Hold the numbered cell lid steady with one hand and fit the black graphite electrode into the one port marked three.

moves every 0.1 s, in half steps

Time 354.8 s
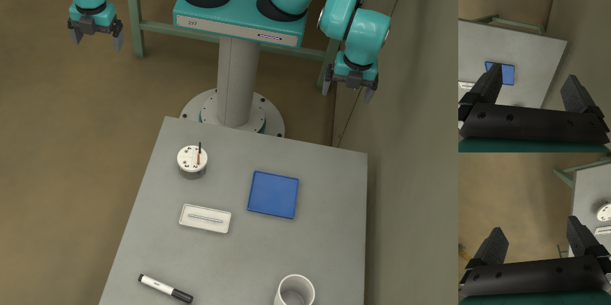C554 R432712483500600499598500480094 L586721457500600500598500479094

R500500500500500500460
R504502497502502498460 L496502499502498502500
R509506494503506495460 L487506499505492505500
R520512488506514491460 L471514496511484512500
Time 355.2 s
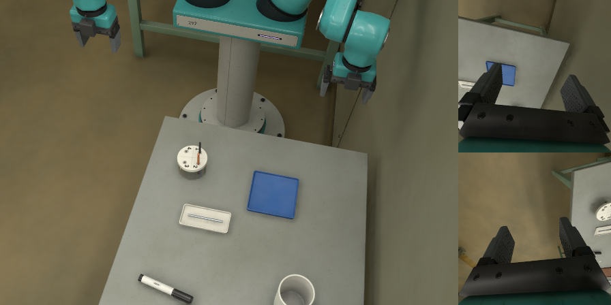C554 R433713483501600501598499478073 L584722456498600502598502482094

R530516479509522486460 L454520493518476517500
R541524471514528481460 L439528490523468524500
R546528466515534476461 L430532490528462527500
R549530463515536474500 L426534487530458528500
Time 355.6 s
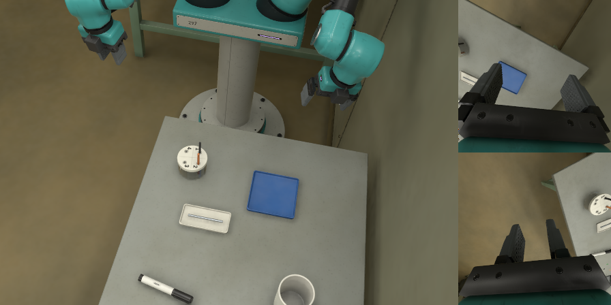C554 R443718476519598509588487454032 L570728454477596518597522511094

R551528463517538474500 L421534486531456530500
R551526463517538474500 L424532487529458533500
R551528463515536474500 L423532485529458533500
R551528463515536474500 L423532483531456530500
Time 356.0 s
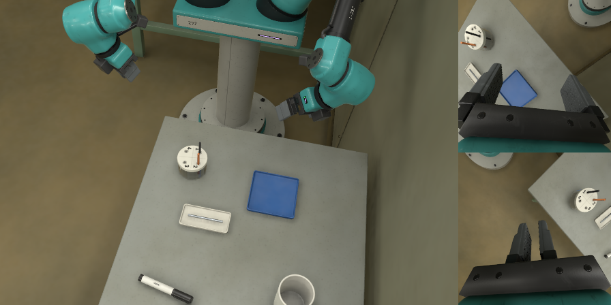C554 R454724468540591513568480430016 L553735451448582526581536547094

R551528461517536474500 L425532483531458530500
R551528459517538474500 L425530483529458531500
R551526461515538474500 L425530481529456531500
R551526461515538474500 L423528481529456531500
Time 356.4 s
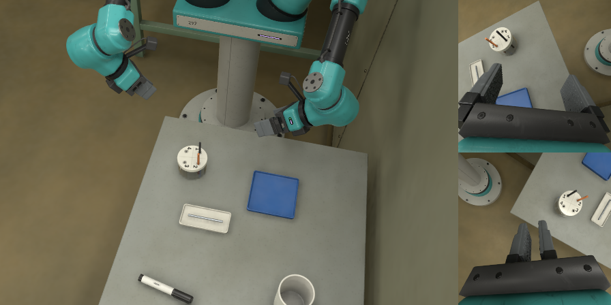C554 R466730459560580509541479411016 L536742447424562521552536577094

R551528459515536472500 L425530481529458531500
R549526459515536472500 L426530481529458531500
R547526460517538474500 L428532478529456531500
R549526459517538474500 L430530478529456531500
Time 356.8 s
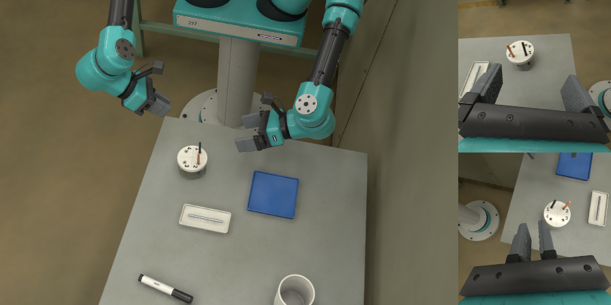C554 R477736450576565499511486402016 L519749443408539506517525595094

R548526457515538474500 L430530478531456532500
R545524460514536477500 L434528479528460529500
R540522465512532479500 L443526481524464526500
R531518473509524484500 L456522485518472519500
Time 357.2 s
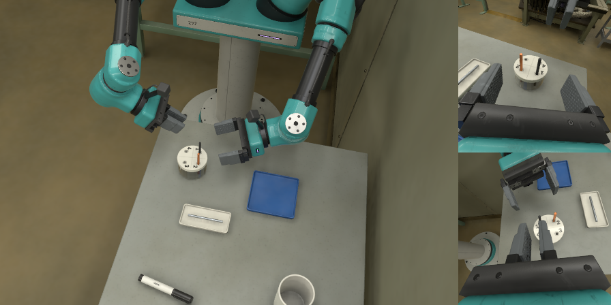C554 R485741443583554487487496401016 L507754439403522487488507599094

R519510482506516489500 L474514491513480512500
R508504490503508495500 L487508497508490507500
hold
hold
hold
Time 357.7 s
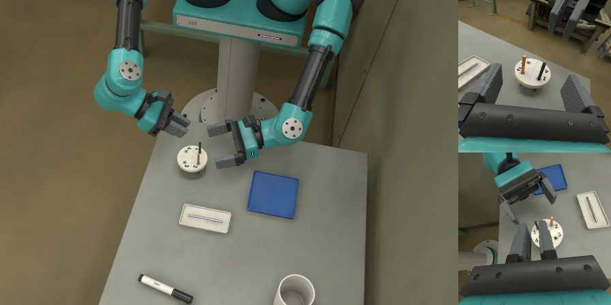C554 R488742441585550483480500402016 L503756438404518480479500598094

R500502500 L500500500
R504504499 L494504499
R508508500 L487510499
R514514499 L479520496
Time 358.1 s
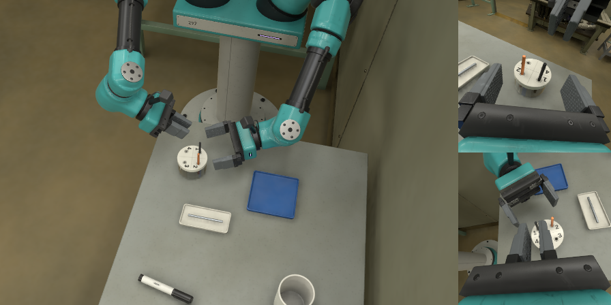C554 R489743441585550483480500402016 L501757437404518480479500598094

R520520496 L471528496
R523524495 L462530496
R524524497 L462524494
R524526497 L462520494
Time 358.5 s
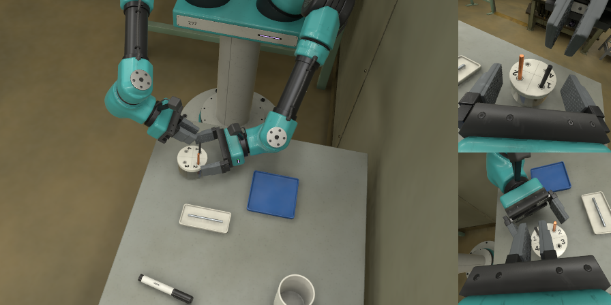C554 R494749440585550483480500402016 L493763436404518480480500598094

R523524495 L466510493
R522520495 L474504495
R520518496 L483500497498498500479
R514514497
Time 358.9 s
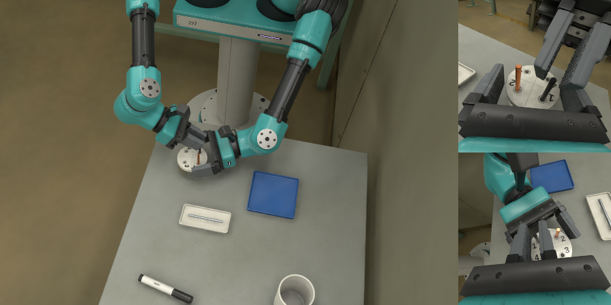C554 R499753439585550483480500402016 L488764435404517479479501598084

R508508498 L498500498500500500500
hold
L500500500
R500500500 L500500500500500500493
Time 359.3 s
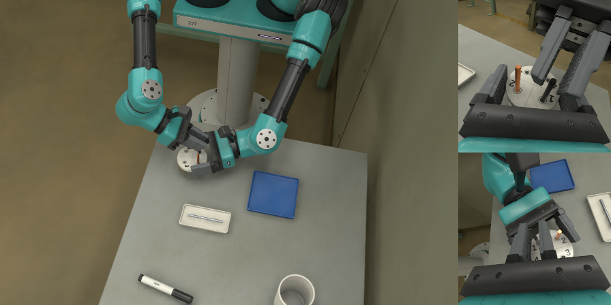C554 R499754439585550483480500402016 L488764435404518479479500598079

L500500500500500500504
R500500500500502498484
hold
R500500500500500500500
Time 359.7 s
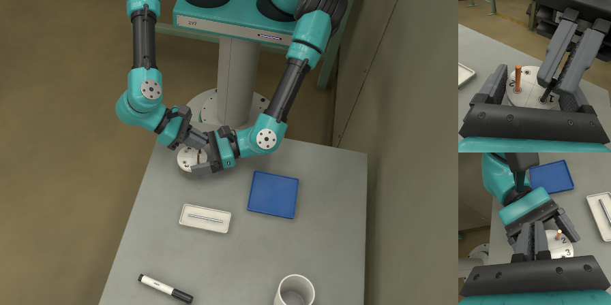C554 R499754439585550482479500402005 L488764435404518479479500598079

hold
R500500500
R500492500
R500480500
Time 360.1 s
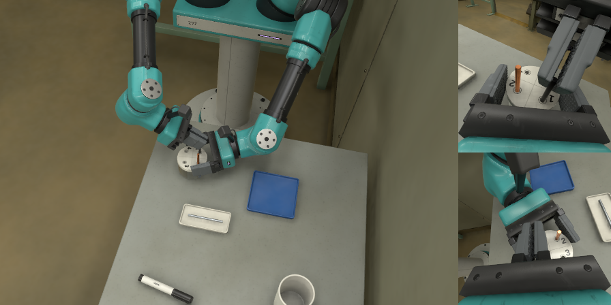C554 R499753439585550482479500402005 L488764435404518479479500598079

R500464500
R500454500
R500448500
R498450500
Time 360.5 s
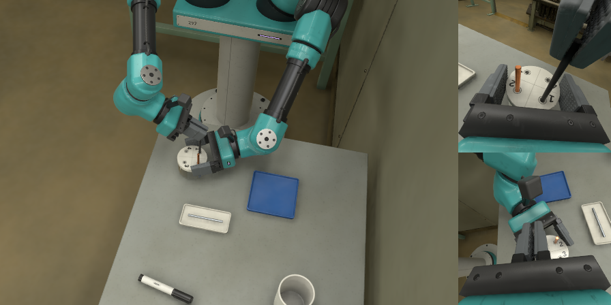C554 R499743439585550482479500402005 L488764435404518479479500598079

R493464495
R485478489
R475492479
R468500472
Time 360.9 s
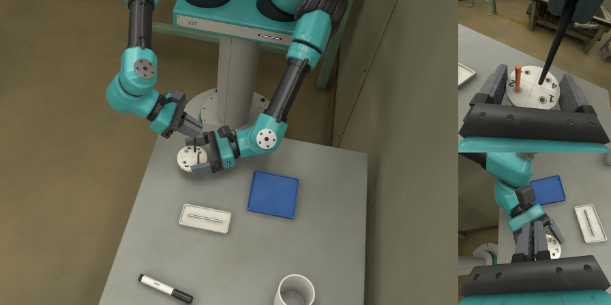C554 R495738435585550482479500402005 L488764435404518479479500598079

R468508472
R470510476
R480512484
R490512490
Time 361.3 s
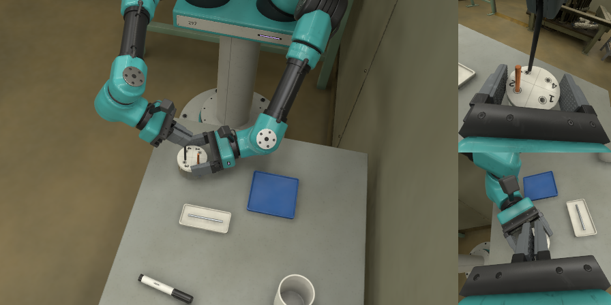C554 R490741431585550482479500402005 L488764435404518479479500598079

R497506496
hold
R500500500
hold
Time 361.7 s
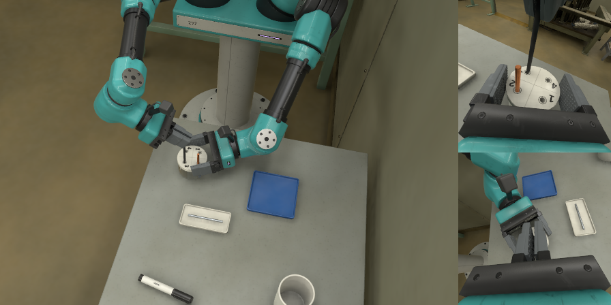C554 R490741431585550482479500402005 L488764435404518479479500598079

hold
R500502498
R500504498
R500508498
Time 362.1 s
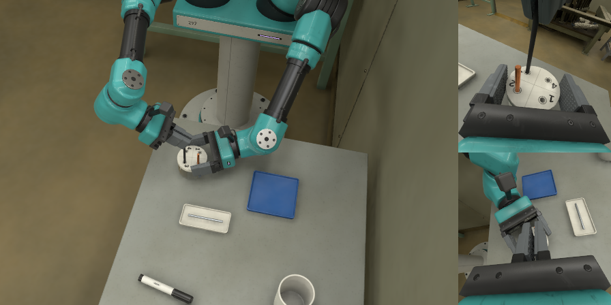C554 R490742430585550482479500402005 L488764435404518479479500598079

R500510500
R500510500
R500506500
hold
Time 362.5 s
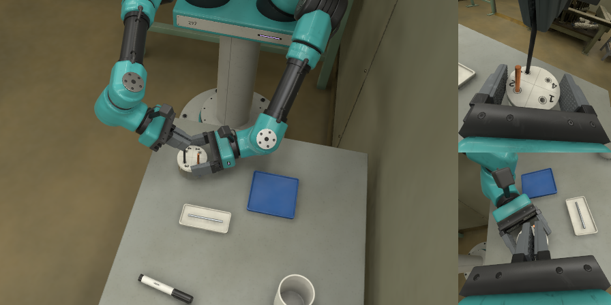C554 R490744430585550482479500402005 L488764435404518479479500598079

hold
hold
R500506500
R500514500
R500526500
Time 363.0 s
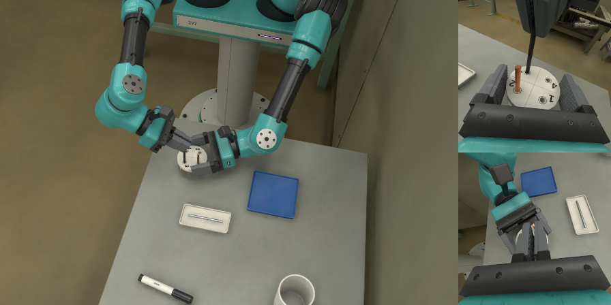C554 R490745430585550482479500402005 L488764435404518479479500598079

R500532500
R500534500
R500530500
R500522500
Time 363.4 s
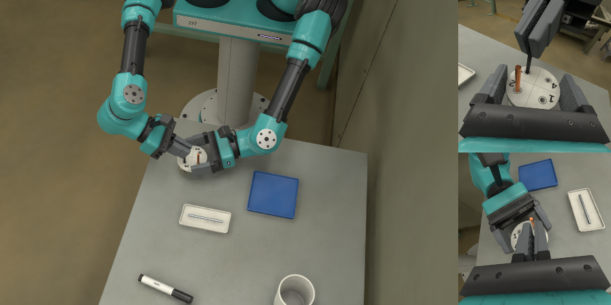C554 R490753430585550482479500402005 L488764435404518479479500598079

R500514500
hold
hold
hold
R500502500500500500511
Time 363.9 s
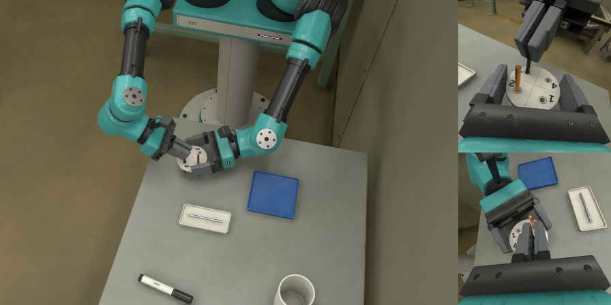C554 R490754430585550482479500402005 L488764435404518479479500598079

hold
hold
hold
R498496500 L500500500500500500515
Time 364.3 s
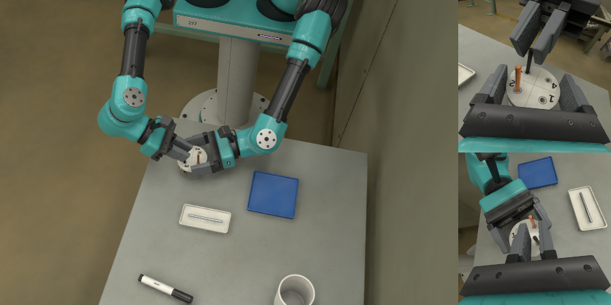C554 R490754430585550482479500402016 L488764435404518479479500598079

R494490501
R486480503
R477468505
R467458507500500500540
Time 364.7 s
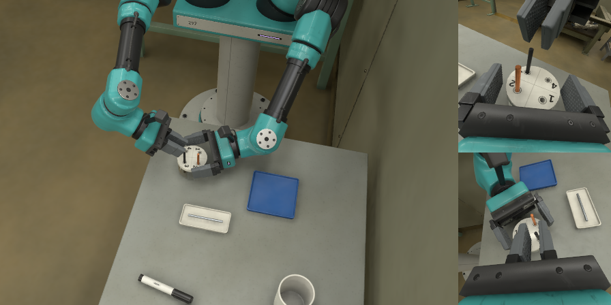C554 R486749431585550482479500402016 L488764435404518479479500598094

R459454509500500500540
R453452510500500500540 L506498501
R451454510500500500540 L517496505
R453458510500498500540 L537490509
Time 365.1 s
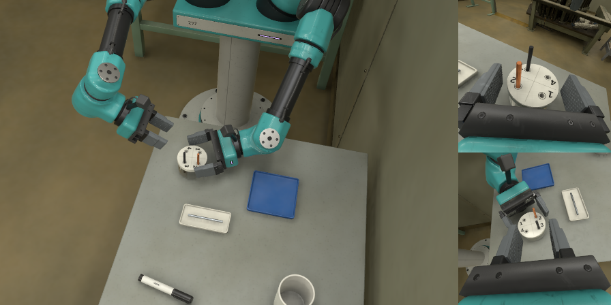C554 R476739433585550482479500402049 L491764436404518479479500598094

R453458510500498500540 L556480513
R459464511500500500540 L568466512
R473476506 L568456514
R486488503 L564450513
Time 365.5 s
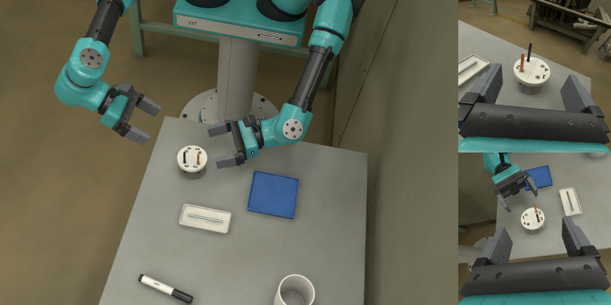C554 R468732435585550482479500402080 L503757438404517479479500598094

L562448514
L549454510
L534468507
L519484504
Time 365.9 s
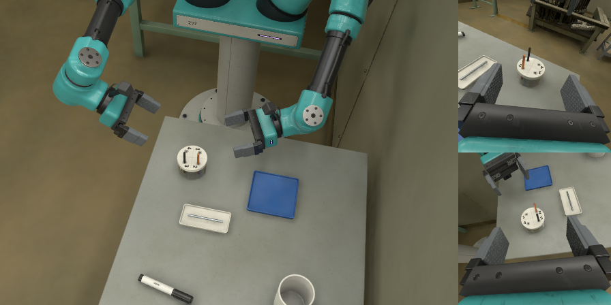C554 R468732435585550482479500402093 L515747441404518479479500598094

hold
hold
hold
hold
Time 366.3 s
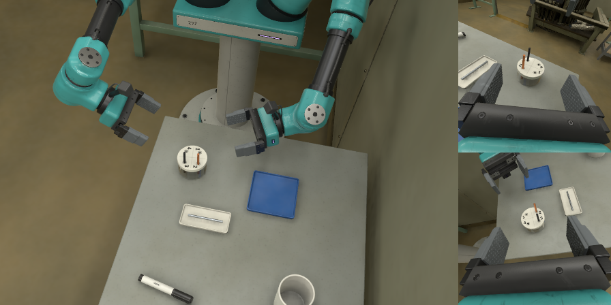C554 R468732435585550482479500402093 L515747441404518479479500598094

hold
hold
hold
hold
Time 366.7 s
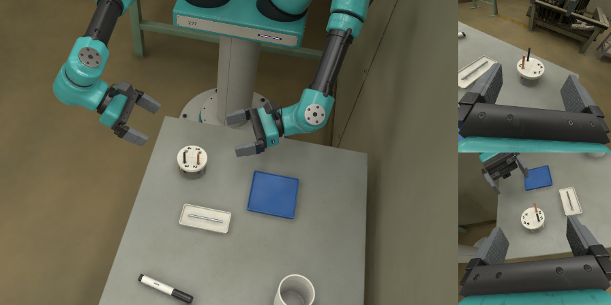C554 R468732435585550482479500402093 L515747441404518479479500598094

done
